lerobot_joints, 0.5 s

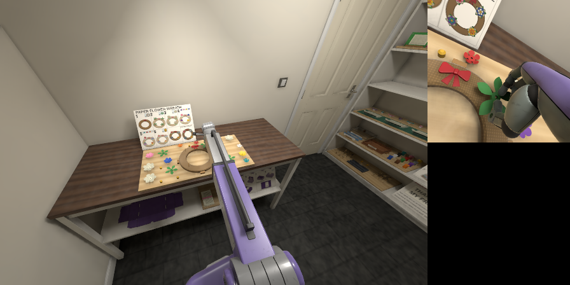R joints 9 93 191 -7 -62 17, 805 -126 63, -7 7 -99, 91 -41 -9, 0, tips 18 36 105, 19 61 104, 6 33 79, -8 30 71, -17 31 64. Torso joints 593. Base. Camera 36 138 735, 72 -30 -62, -38 -92 0
{"j1.pos": 9.3, "j2.pos": 92.5, "j3.pos": 191.1, "j4.pos": -7.0, "j5.pos": -61.6, "j6.pos": 17.0, "grip.pos": 0, "thumb_x.pos": 17.8, "thumb_y.pos": 35.9, "thumb_z.pos": 104.6, "index_x.pos": 19.0, "index_y.pos": 60.7, "index_z.pos": 103.9, "middle_x.pos": 6.3, "middle_y.pos": 33.5, "middle_z.pos": 79.3, "ring_x.pos": -8.2, "ring_y.pos": 29.6, "ring_z.pos": 71.3, "little_x.pos": -17.4, "little_y.pos": 30.8, "little_z.pos": 63.7, "t1.pos": 593.4, "forward.pos": 0.0, "left.pos": 0.0, "turn_left.pos": 0.0}

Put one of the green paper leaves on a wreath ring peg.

{"j1.pos": 9.4, "j2.pos": 90.3, "j3.pos": 190.3, "j4.pos": -7.1, "j5.pos": -59.4, "j6.pos": 17.2, "grip.pos": 26, "thumb_x.pos": 15.8, "thumb_y.pos": 17.9, "thumb_z.pos": 107.3, "index_x.pos": 16.4, "index_y.pos": 78.6, "index_z.pos": 104.9, "middle_x.pos": 6.3, "middle_y.pos": 35.7, "middle_z.pos": 85.7, "ring_x.pos": -8.8, "ring_y.pos": 31.5, "ring_z.pos": 76.6, "little_x.pos": -17.8, "little_y.pos": 32.4, "little_z.pos": 67.2, "t1.pos": 593.4, "forward.pos": -0.1, "left.pos": -0.1, "turn_left.pos": 0.0}
